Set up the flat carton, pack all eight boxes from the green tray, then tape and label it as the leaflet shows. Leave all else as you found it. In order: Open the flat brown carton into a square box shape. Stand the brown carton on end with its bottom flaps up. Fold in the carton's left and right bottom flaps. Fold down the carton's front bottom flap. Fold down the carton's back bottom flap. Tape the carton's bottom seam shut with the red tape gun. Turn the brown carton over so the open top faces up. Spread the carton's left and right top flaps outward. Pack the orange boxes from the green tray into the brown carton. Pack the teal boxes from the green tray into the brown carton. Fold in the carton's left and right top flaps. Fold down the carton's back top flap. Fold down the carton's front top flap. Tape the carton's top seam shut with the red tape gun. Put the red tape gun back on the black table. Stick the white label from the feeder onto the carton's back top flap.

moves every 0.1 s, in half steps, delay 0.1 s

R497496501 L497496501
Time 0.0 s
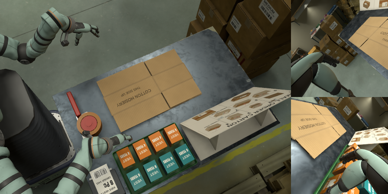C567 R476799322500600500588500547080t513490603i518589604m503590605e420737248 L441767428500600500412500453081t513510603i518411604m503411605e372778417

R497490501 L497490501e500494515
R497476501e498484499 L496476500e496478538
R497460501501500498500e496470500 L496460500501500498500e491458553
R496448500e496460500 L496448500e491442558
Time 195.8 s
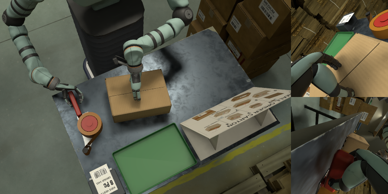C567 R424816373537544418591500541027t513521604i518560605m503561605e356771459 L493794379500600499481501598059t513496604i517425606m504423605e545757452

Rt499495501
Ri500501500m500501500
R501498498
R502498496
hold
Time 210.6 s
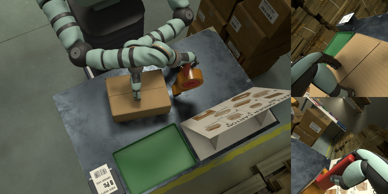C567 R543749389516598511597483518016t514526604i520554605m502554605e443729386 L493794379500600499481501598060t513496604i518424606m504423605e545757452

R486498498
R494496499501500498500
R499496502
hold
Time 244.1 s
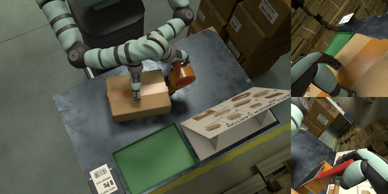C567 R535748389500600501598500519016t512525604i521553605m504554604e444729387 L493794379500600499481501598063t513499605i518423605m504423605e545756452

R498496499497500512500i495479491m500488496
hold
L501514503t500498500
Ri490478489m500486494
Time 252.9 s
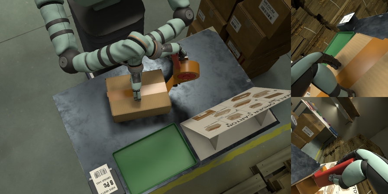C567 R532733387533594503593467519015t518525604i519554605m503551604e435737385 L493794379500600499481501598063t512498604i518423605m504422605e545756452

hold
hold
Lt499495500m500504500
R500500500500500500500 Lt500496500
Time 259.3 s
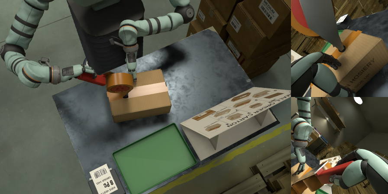C567 R450742371555583507582445516015t514525604i517554604m505553604e369758405 L488795403501600497481503598065t513500605i518422605m503422605e548765463

R441506489502500496500i501477490e472496522
R448508489502500496500e476496520
R456506491501500498500e481496518
R461506493501500498500 Lm501501502
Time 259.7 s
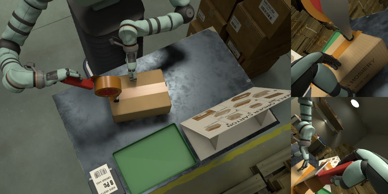C567 R438744368558581507579441515016t512525604i516554604m505553605e363758411 L488794403501600497481503598065t513500605i518422605m503422605e548765463

R465506495501500498500
R474504495501500498500
hold
hold
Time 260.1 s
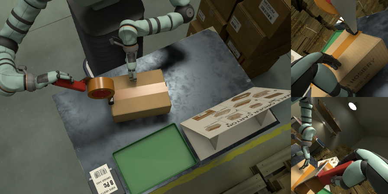C567 R431745367562578508577438515016t511525604i516554604m505554605e360758415 L488794403501600497481504598065t513500605i518422605m503422605e548765463

Lm502501502
hold
R501498503t506534483m499490496 L503500495
L505484480
L508476453
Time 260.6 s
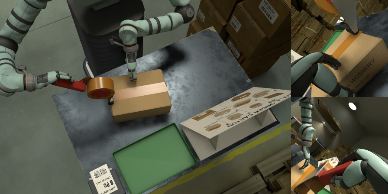C567 R431745367561579508577438515016t511525604i516554604m504554605e360758415 L489794402501600497481503598064t513500605i518422605m504424606e548765462

L515482423m500499499
L519496412m499499498
L519504421e491466463
R494502504501500498500 L513512447
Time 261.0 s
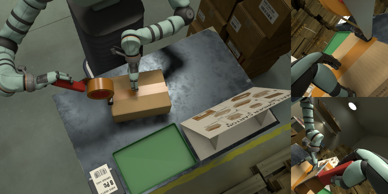C567 R431745367561579508577438515016t512525604i516554604m503553604e360758415 L491792387501600500481500598064t513500605i518422605m505423606e546759455

R480508504501502487500 L506522477
R470516504505502476500 L503520495
R462522500506500468500 Lt500498500
R459526494506498463500 Lm500498501
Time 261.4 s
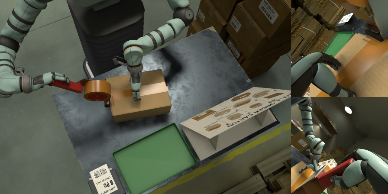C567 R427747367569572509571431513016t513525604i516554605m503554605e360762419 L493794379500600499481501598065t513501605i518422605m504424605e545756452

R458522492506498463500 Lt500497500m500498501
R458520492507500466500
R455518493506500468500 Lt500496500m500497501
R459524492504498473500
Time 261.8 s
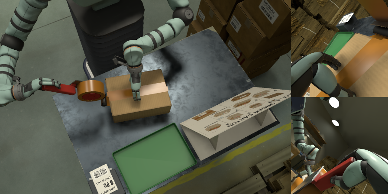C567 R418752365585551512550414509016t512525604i516553605m503554605e362767424 L493794379500600499481501598065t513501604i518423605m503424605e545756452

R469538495502498481500e511508501 Lt500495500
R489538499 Li499500500m500496501
R510522502 Lt500495501m500496502
R522506504500500500500 L503514503t501494501
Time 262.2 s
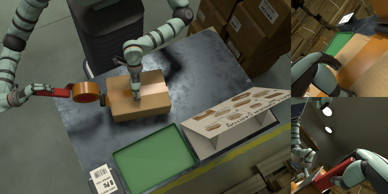C567 R411760364591539513538408508016t511525604i516553605m503554605e364769425 L493794379500600499481501598065t512501604i518422605m503424604e545756452

R526492505
R524486505 Lt501494501i501500500m501496502
R521486503501500494500 Lm501495501
R516490503 Lt501494500
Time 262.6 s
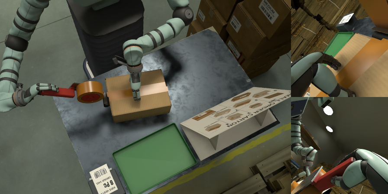C567 R417760365590540513540409508016t509524604i516552605m503554605e366771426 L493794380501600499481502598065t512500604i518422605m503423605e545756452

R511494501501500494500 Lt501493500
R507496499t510536483i500480491m501489495
Lt501493501
hold
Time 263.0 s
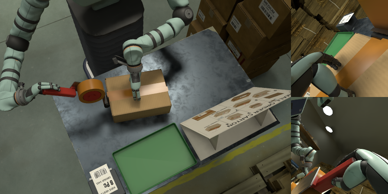C567 R417759365591540513539408508016t507524604i520550604m505554606e366771426 L493794380501600499481501598065t512500604i518422605m503422605e545756452

R504502502502498492500t513536483i495482491m499488494
R501508503503498488500
R501516503503500488500t516536483
R501522503503498488500 Lt501493501
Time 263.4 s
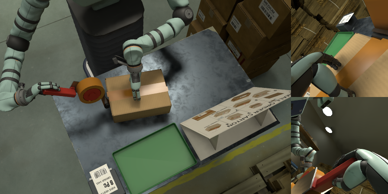C567 R417760366592537513537407508015t506523604i520549604m505554605e366772427 L493794380501600499481501598065t512500604i518422605m503423605e545756452

R501526503503498488500t517537482
R502526501
R504520500502498492500 Lt501492501m501495501
R506508501
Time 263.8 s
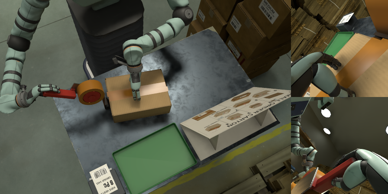C567 R416766366593535512534406507016t508523604i520549604m504554605e367772427 L493794380501600499481501598065t512500605i518422605m503423605e545756452

Rt516538481i496482490
hold
hold
R497486497502496505500t516538480i494480489 Lt501493500i500506500m500504501
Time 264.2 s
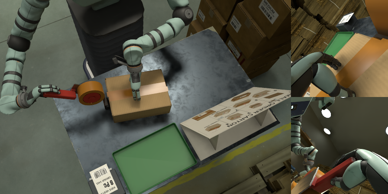C567 R416767366593535512534406508016t510523604i523549604m504553605e367772427 L493794380501600499481501598064t512499605i518422605m503422605e545756452

R486470492502494521500 Lt500489500i500512500m500511500
R483456490498496532500e465462480 Li500513500m500512500
R484446492496498538500t506537482i496478489m500492496e463458481 Lt500487500i500512500m500512500
R496438498495498540500t499534484i497475488m500495498e465454480 Lt500487500i500505500m500512500
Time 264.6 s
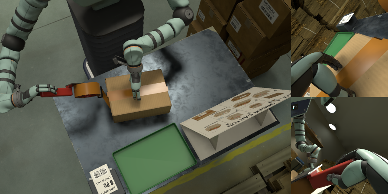C567 R412761364584553513552415510013t526525603i519554605m504548603e359764423 L493794379500600499481501598056t512499604i518432605m503427605e545756452

R513434501492500541500t494533485m500498499e471452476 Lt500487500i500505500m500510500
R523438497491500540500e479450468 Lt501487500m500505500
R532450488492496536500t491531485i501476488 L502514505t501487500m500504500
R544472463493492530500t490531485 L502502505
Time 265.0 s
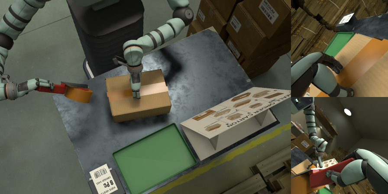C567 R415749363562578510577438516011t528527603i516554605m504547602e354753416 L493794379500600499481501598045t512493604i518432606m503438605e545756452

R557492438491488524500 L505488504t500494500
R566504424490486522500t490531485 L516472509t500495500i500505500
R567508421488486521500 L532460521t500495500i500504500m500502500
R569508422489486519500t491531485i501474488m500495498e586452414 L555460538t501482496i499512497m500506498
